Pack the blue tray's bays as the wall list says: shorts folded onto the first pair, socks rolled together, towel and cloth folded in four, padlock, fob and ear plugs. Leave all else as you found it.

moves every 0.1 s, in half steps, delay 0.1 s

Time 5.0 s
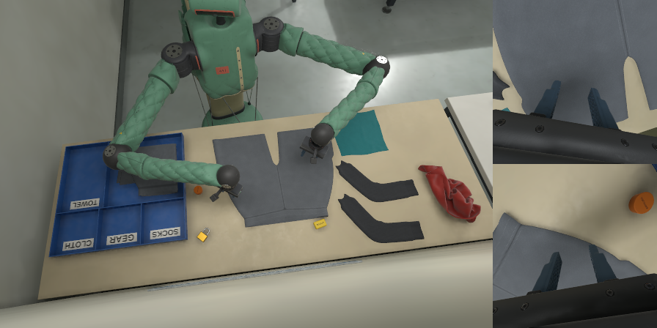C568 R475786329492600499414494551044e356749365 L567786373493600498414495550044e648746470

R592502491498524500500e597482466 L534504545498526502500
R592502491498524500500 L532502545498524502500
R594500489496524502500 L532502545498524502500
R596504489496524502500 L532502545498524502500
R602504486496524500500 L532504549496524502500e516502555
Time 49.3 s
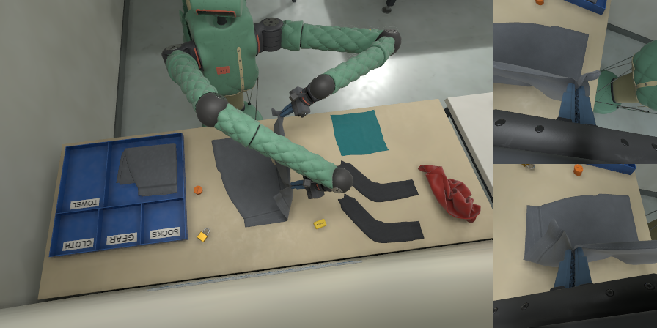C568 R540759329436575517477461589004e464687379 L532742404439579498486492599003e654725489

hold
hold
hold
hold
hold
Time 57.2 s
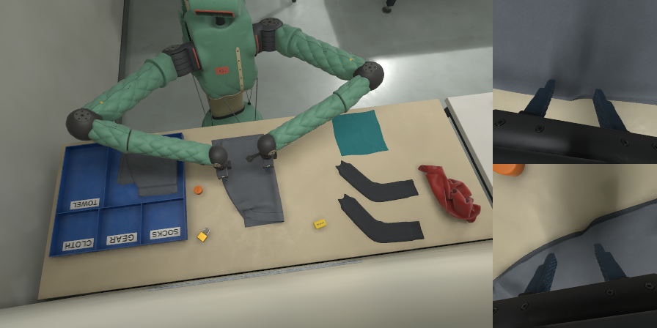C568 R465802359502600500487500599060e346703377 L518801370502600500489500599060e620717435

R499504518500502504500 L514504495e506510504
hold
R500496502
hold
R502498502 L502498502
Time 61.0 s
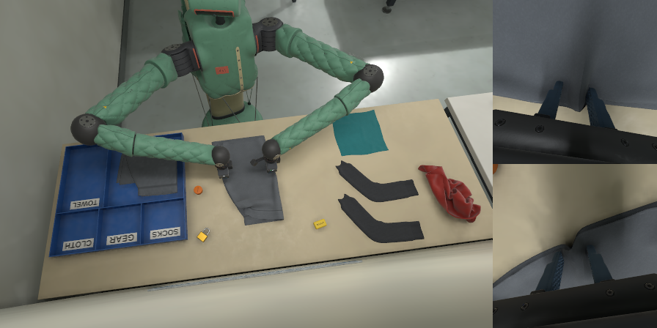C568 R465809362500600500489500599035e348707374 L521810368500600500489500599035e623722436

R500500504500500502497 L502502502500500500497
hold
R500502502500500500497 L502502504502500500497
hold
R500500502500500500497 L500502504500498500497
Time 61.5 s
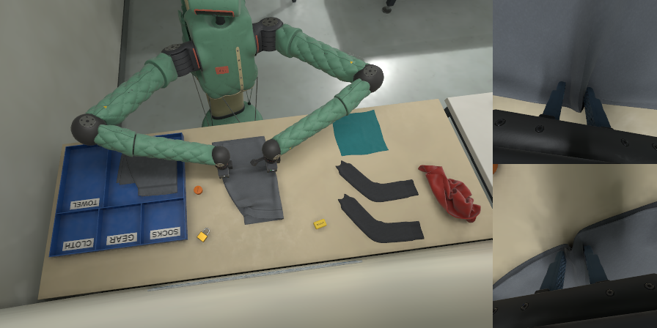C568 R465809362500600500489500599030e348707374 L521809368500600500489500599030e623722436

hold
R500502504500500502497 L502502504500500500497
hold
R500500502500500500497 L502502504502500500497
hold
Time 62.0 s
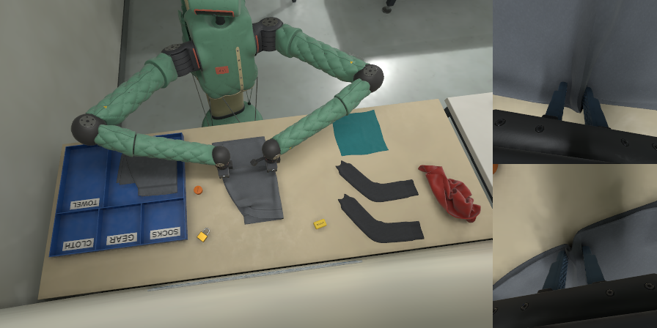C568 R465809362500600500489500599023e349707374 L521809368500600500489500599023e623722436

R498502502500500500497 L500502502500500500497
hold
R500502504500500502497 L502502504500500500497
hold
R500502502500500500497
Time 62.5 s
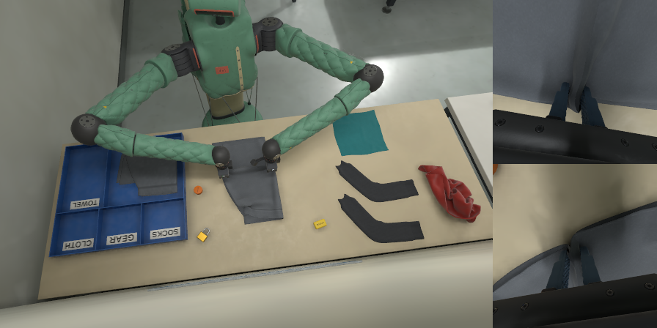C568 R465809362500600500489500599019e348708374 L521809368500600500488500599020e623722436

hold
hold
hold
hold
R500502502500500502492 L502504502500500500490
R500502502500500502492 L502504502500500500490
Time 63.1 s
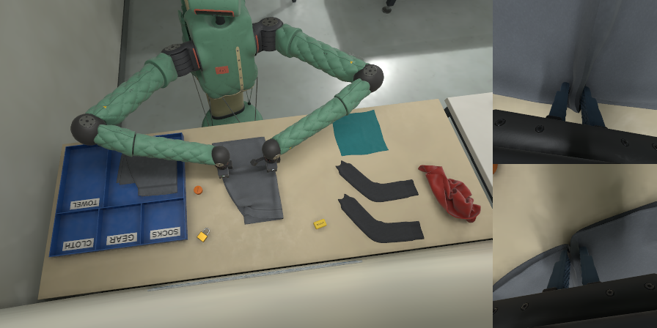C568 R465809362500600500489500599009e348708374 L521809368500600500488500599020e623722436

R500502502500500500495 L502502502500500500490
R500502502500500500495 L502506502502500500494
L502506502502500500494
L502506502500500500494
L502508504500500500495
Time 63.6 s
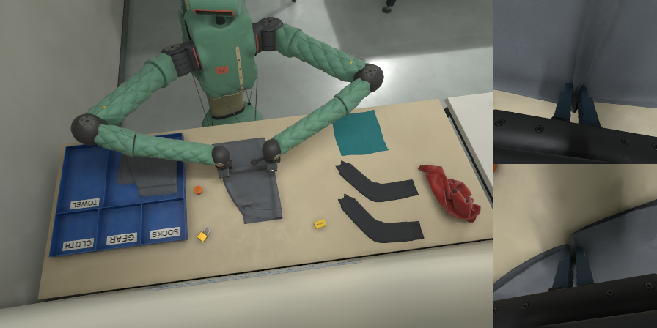C568 R465809362500600500489500599007e348708374 L521809368500600500488500599011e623722436

L502508504500500500495
L502508504500500500495
hold
hold
R498488502 L502494504
R498472502 L502478504e492488496
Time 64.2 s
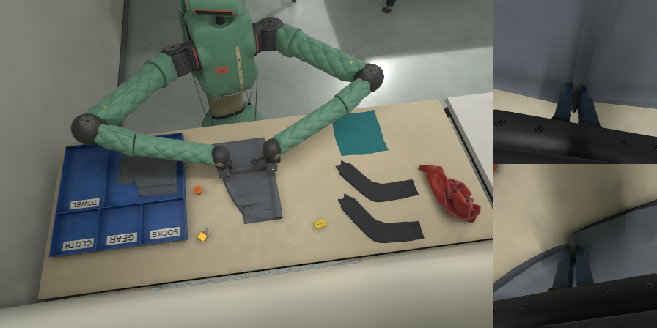C568 R465809362500600500489500599007e348708374 L521809368499600499488501599010e623723436

R500452502e500480506 L500458504
R500436504e502476508 L500438504
R500432506e502478508 L502432504
R500432504e500476510 L502432504
R502432502 L502432502
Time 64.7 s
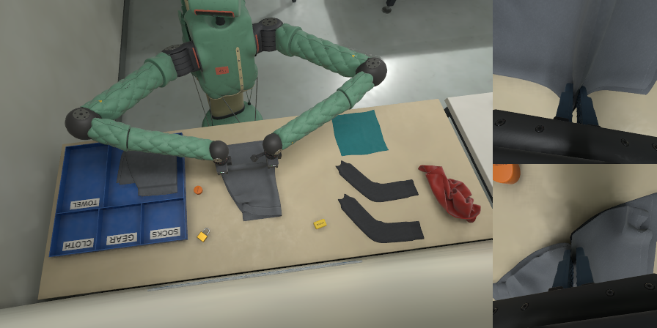C568 R465795362500600500489500599007e346702378 L521795369499600500488500599008e623715438

R500436500 L500436502
R500442500 L500442502
R500450502 L500448502
R502460504 L502460502
R502470504e508488500 L502474502
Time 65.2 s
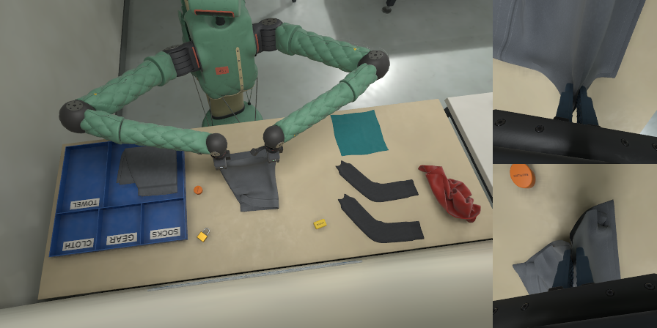C568 R465780362500600500489500599007e343697382 L521780368499600500488500599008e623709441

R500486502 L502486502
R500494502
hold
hold
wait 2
L502494504
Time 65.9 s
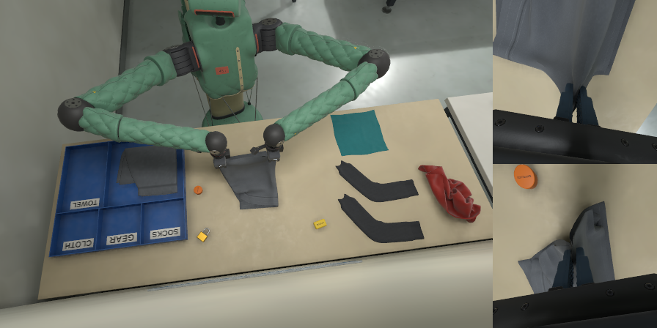C568 R465777362500600500489500599007e343695383 L521778368499600500488500599008e623707441

R500490502e510496492 L502488504e494492494
R500480502e510486492 L500480502e494482492
R500468504e510476492 L500470502e494476492
R500460504e510468492 L502462504e496472492
R502450502e510460494 L502450504e496464492
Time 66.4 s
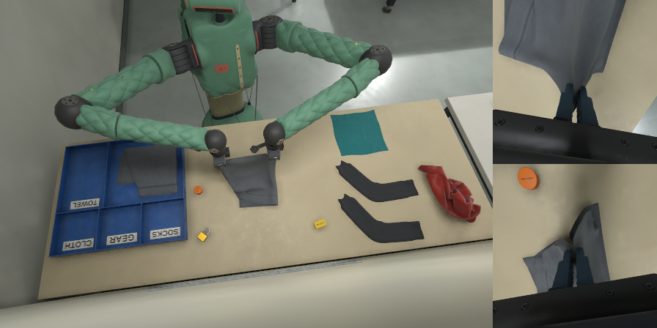C568 R465773362500600500489500599007e343691383 L521773368499600500488500599008e623702442

R502444502e510460494 L502444504e496464494
R500450502e508464494 L502450502e496466492
R500452502e508462494 L500454502e496466492
R500456504e510462492 L500458502e496468490
R500452504e510460492 L502454504e496466492
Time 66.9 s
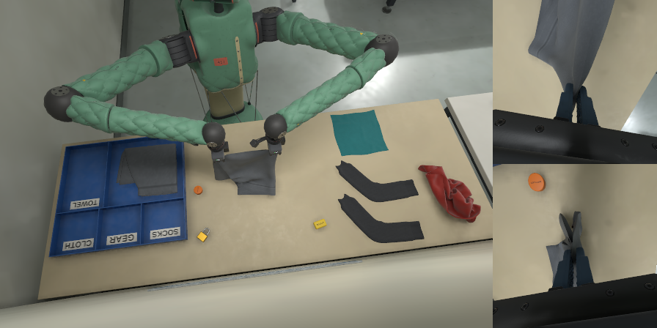C568 R465759362500600500489500599007e343679383 L521760368499600500488500599008e623690442

R500452504e510460492 L502452504e496464492
R502454504e510462492 L502454504e496464492
R502454502e510462492 L502454502e496464492
R500454502e510462492 L502454502e496466492
R500456502e510462492 L500456504e496466490
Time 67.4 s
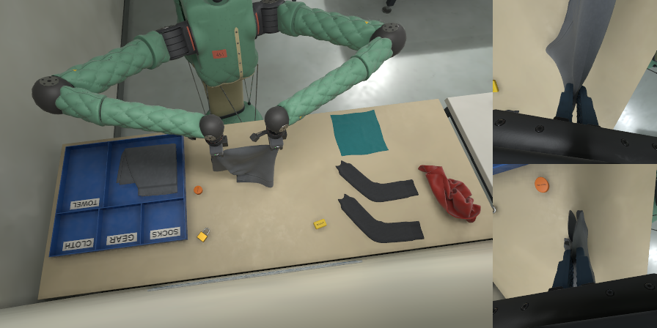C568 R465747362500600500489500599007e343667383 L521747368499600500488500599008e623678442

R500454504e510460492 L500454504e496464492
R500452504e510460492 L502452502e496464492
R502452504e510460492 L502454504e496464492
R502454502e512462492 L502456504e496466492
R500456502e510462492 L502454502e496466492
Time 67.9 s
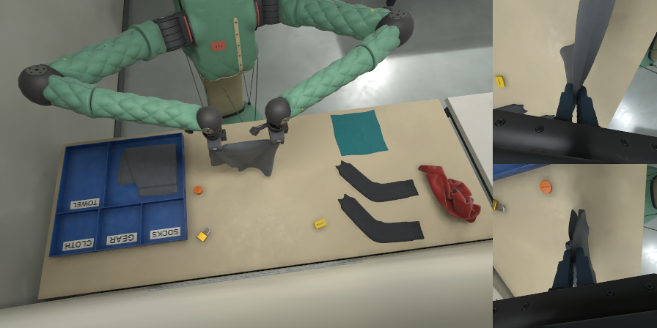C568 R465735362500600500489500599007e343655383 L521736368499600500488500599008e623666442

R500456502e510462492 L502454502e496466490
R500462504e512464490 L500462504e496468490
R500472504e512470490 L502472504e496476490
R502484504 L502484504
hold
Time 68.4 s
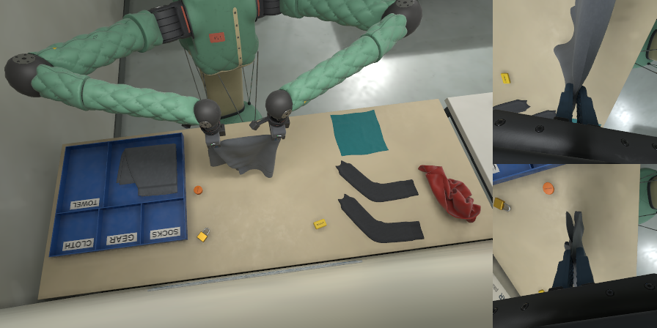C568 R465726362500600500489500599007e343644383 L521727368499600500488500599008e623656442

hold
hold
hold
R500494504
hold
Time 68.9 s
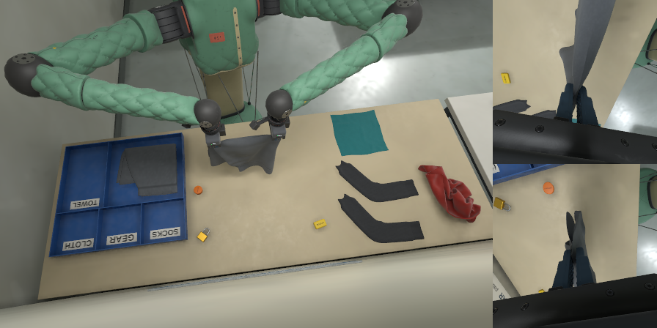C568 R465726362500600500489500599007e343643383 L521727368499600500488500599008e623655442

hold
hold
hold
B499500498
B495498488
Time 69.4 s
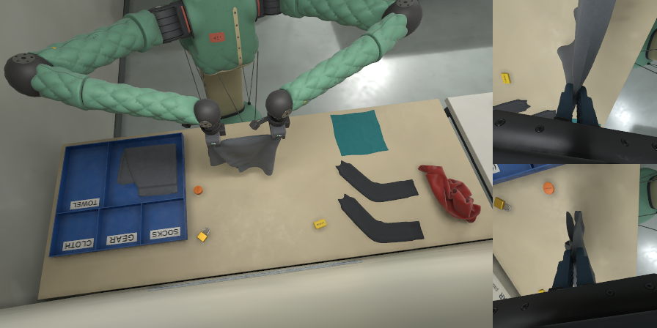C568 R465726362500600500489500599007e343643383 L521727368499600500489500599008e623655442

B490496472
L494492506500500498500 B485495458
B480494447
B476493438
B474492433
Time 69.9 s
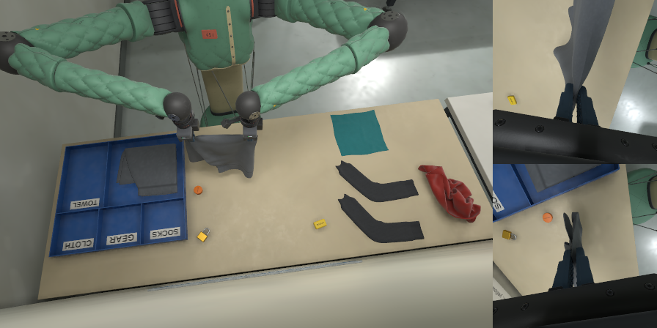C568 R436726370500600500503500600007e322643405 L493726368500600500503500600008e608655428

B474492432
B476492437
R506498500500500502500 B479493444
B484495456
R506496500 B490496472
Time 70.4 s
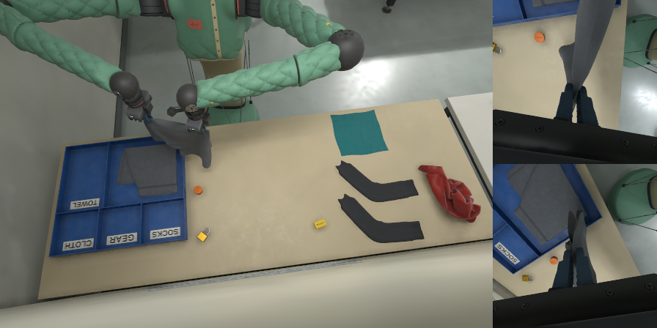C568 R394726392500600500526500597007e291643453 L448726377500600500526500597008e573655408

hold
hold
hold
hold
hold
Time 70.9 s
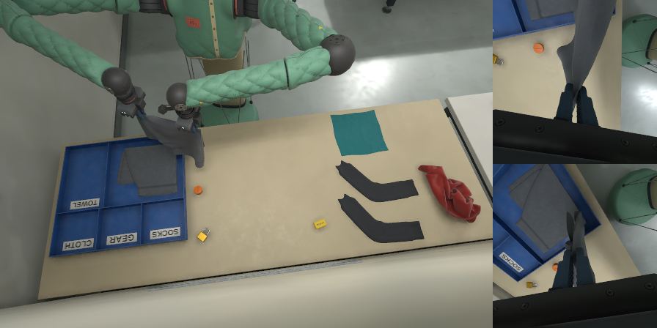C568 R389726395500600500529500596007e286643463 L443727378500600501529500596008e565655405

R496494508
hold
hold
L504498500500502500500
L504498500
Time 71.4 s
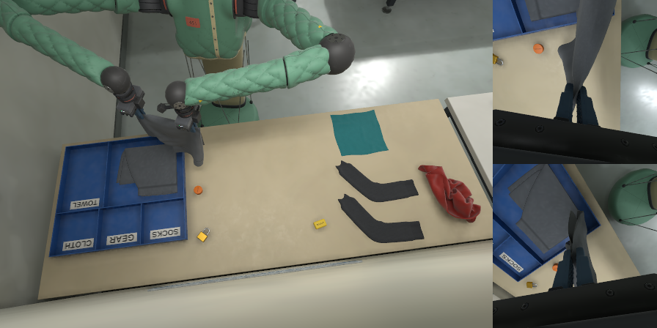C568 R388726396500600500529500596007e285643464 L442726379500600500529500596008e565655405

L502496502500500500500
hold
R494496494500498500500 L494496498500498500500
R485496481500496500500 L488498488500496500500
R475498463500494500500 L477498477500494500500
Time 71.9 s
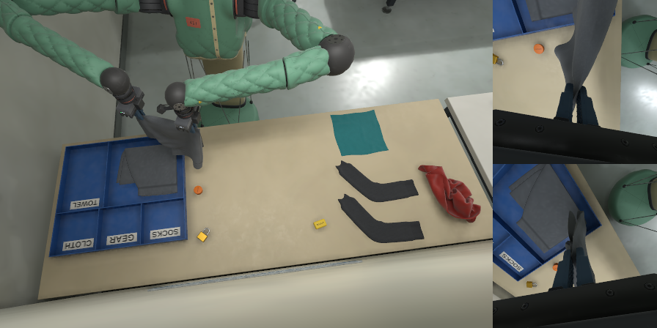C568 R387726394500600500528500596007e285644464 L441726378500600500528500596008e564655404

R464500449500492500500 L467498469498490500500
R460498443500490502500e503514484 L463498465498488500500
R462496445500488502500e507506484 L463498465500490500500
R464496447498490500500e507512482 L465496467500490500500
R462496445498490500500e507516480 L465496467498490500500
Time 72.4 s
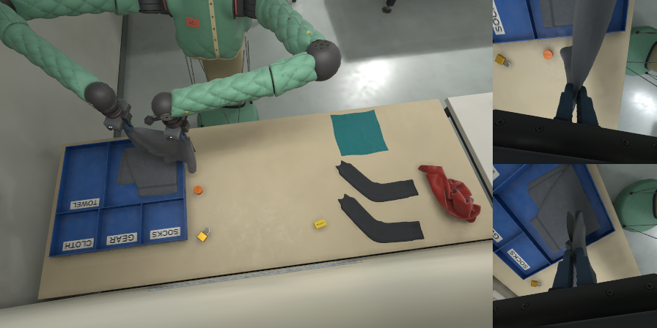C568 R377727379500600501519499598007e284647463 L431727368500600501519499598008e554656400

R462496445500490500500e509516478 L465496467498490502500
R462498445500488502500e511516474 L463498465500488502500
R462498443498488502500e513516472 L463498465500488500500
R460498443498490500500e513514474 L463498465498490500500
R460498445500490500500e515516471 L463498465498490500500
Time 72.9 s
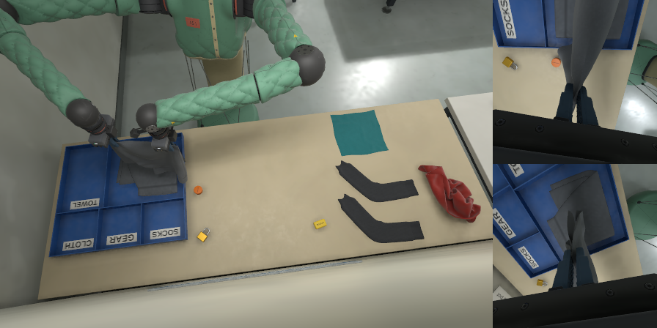C568 R365727363500600500509500600007e285650460 L420727359500600501509499600008e542656396

R462494445500490502500e517514469 L463496467498488500500
R462494445498488502500e519514467 L465496467498488500500
R462498445498488500500e521514465 L465496467500490502500
R462498445500490500500 L465498467500490502500
R462496445500490500500 L465498465498488500500
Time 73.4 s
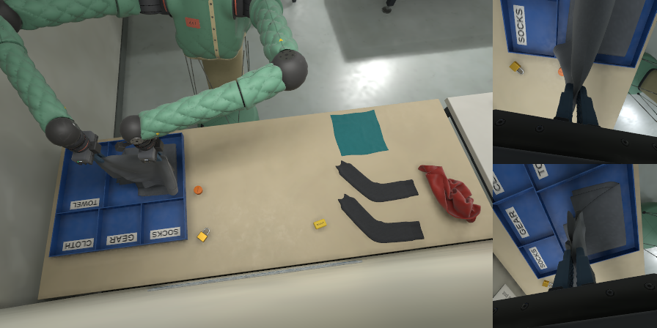C568 R354727347500600500498500600007e287652455 L409727348500600501498499600008e529657393

R466498451498490502500 L465498469498490500500e438514490
R470498457498490502500 L471496475498492500500e444512492
R477494467 L479494481498492500500e454516494
R485494479498496500500 L486496489e460518493
R494494490 L494496494500498502500e470520493
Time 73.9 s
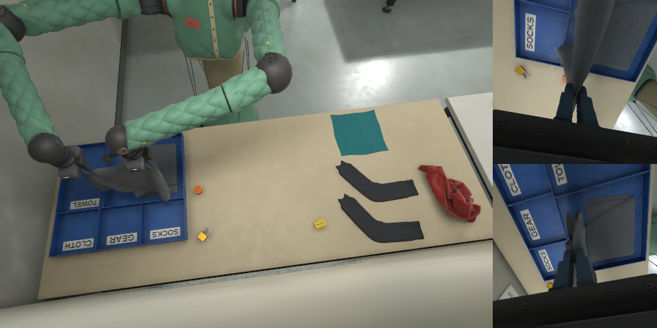C568 R345728335500600500491500600007e291654450 L401728340500600500490500599008e518658392

R500494498 Le478516495
R502496502500498502500
hold
hold
hold
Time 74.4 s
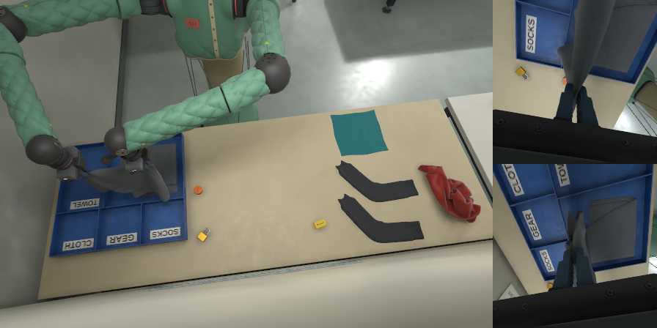C568 R344728334500600500489500599007e291655449 L400728340500600500490500599008e517658392

hold
hold
hold
R502494504
hold
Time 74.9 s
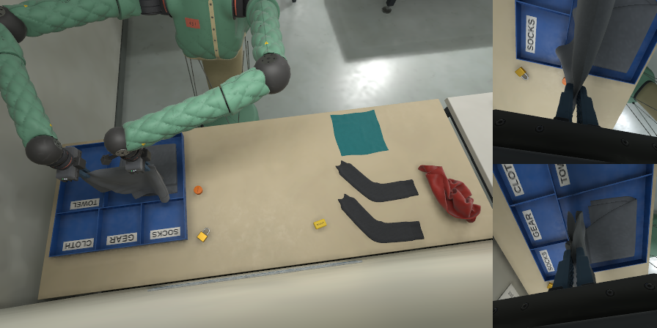C568 R344728334500600500489500599007e291655449 L400728340500600500490500599008e516658392

hold
hold
hold
R502496502
hold
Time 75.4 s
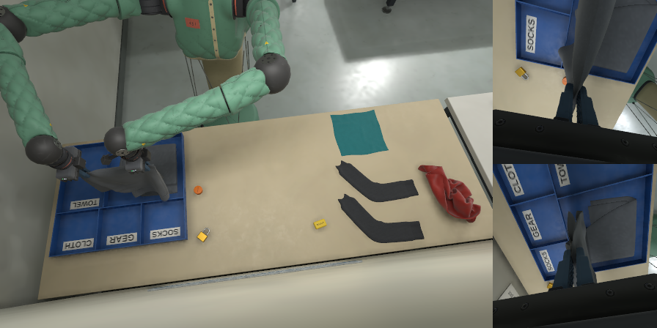C568 R344728334500600500489500599007e291655449 L400728340500600500490500599008e516658392

hold
hold
hold
hold
hold
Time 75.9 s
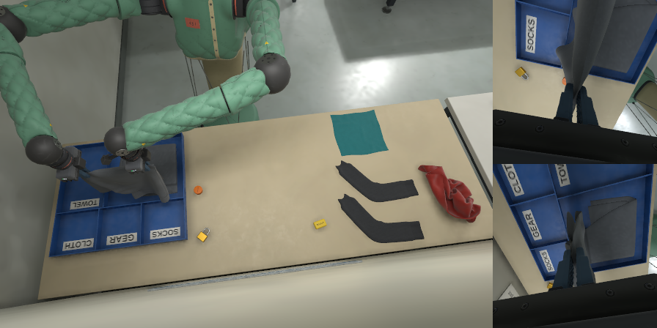C568 R344728334500600500489500599007e291655449 L400728340500600500490500599008e516658392

hold
hold
hold
hold
hold
hold
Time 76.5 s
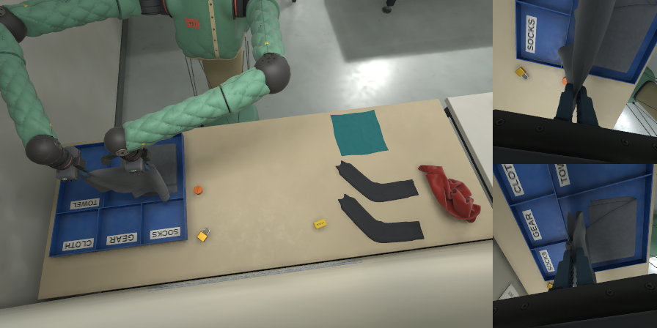C568 R344728334500600500489500599007e291655449 L400728340500600500490500599008e516658392

hold
hold
hold
hold
hold
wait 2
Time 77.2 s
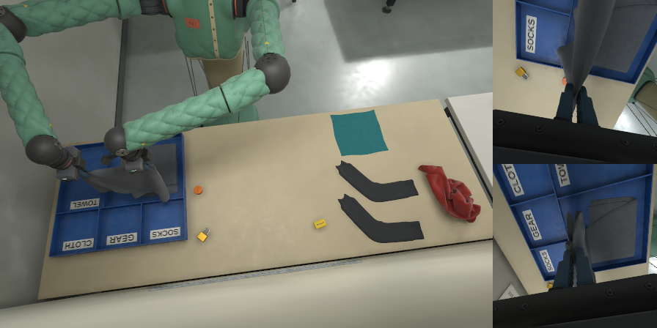C568 R344728334500600500489500599007e291655449 L400728340500600500490500599008e516658392

hold
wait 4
R502500512 L502500512
R503504524 L503506524
R501512534 L503512534
R499520538 L503520538
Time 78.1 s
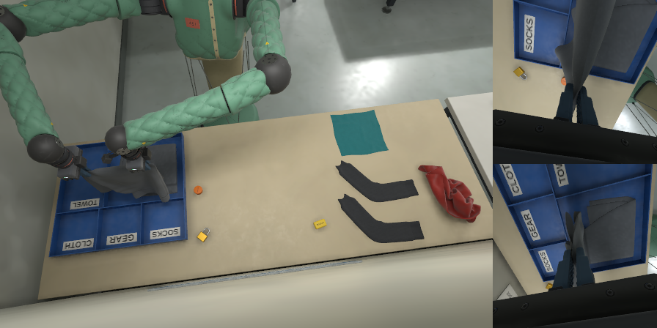C568 R344729336500600500489500599007e290655451 L400729342500600500490500599008e517659392

R501526536 L503526536
R501530530498500500500 L501530530498498498500
R499536522496500500500e494520500 L501536524496498498500e486518495
R499538518494500498500e494520498 L501538520494500500500e486518495
R501538516494500498500e494524496 L503538516494500500500e486520495
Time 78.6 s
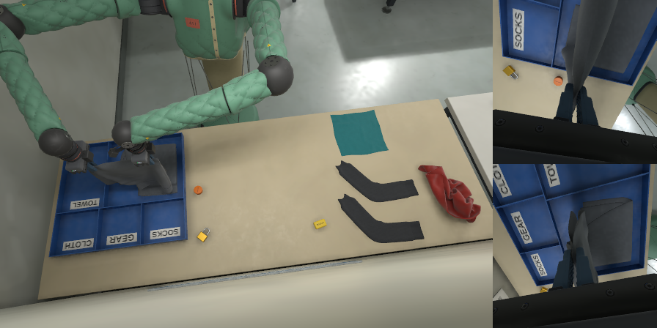C568 R343738344500600498489502599007e284659456 L400738350500600498489502599008e519661391

R501538516494500500500e496522496 L503538514494500498500
R503538514494498500500 L501540514494500498500
R500540512492498500500 L503542514492500500500
R501542514492500500500 L502542512492500500500
R501540514494500500500 L502540512494500500500
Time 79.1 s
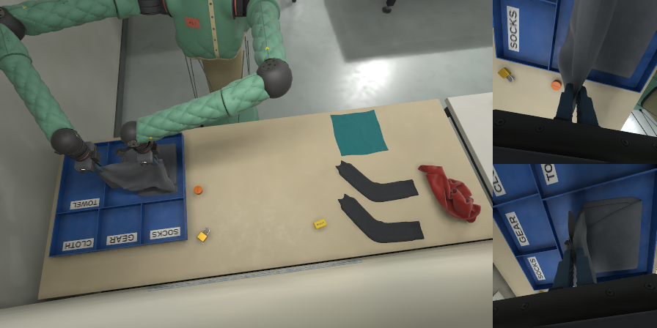C568 R343749347501600492489508599007e281663459 L399750354501600492489508599008e519663391

R500534512494500500500 L500536512494500498500
R500530510494500500500 L502530512494500498500
R500520510 L502520510496500500500e484514497
R502512508498500500500 L504512506
R504504504498500500500 L504504504
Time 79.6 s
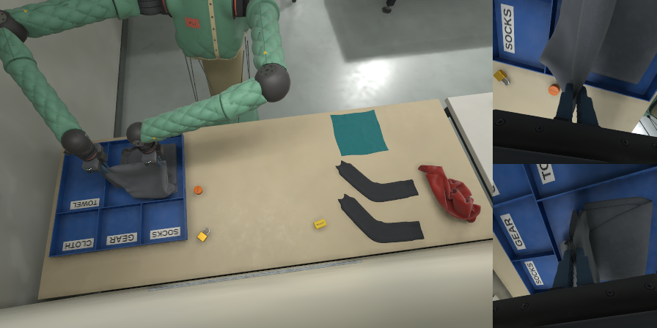C568 R343760350501599487489513599007e278668461 L399760356501599487489513599008e517667390

hold
hold
hold
hold
L502496504
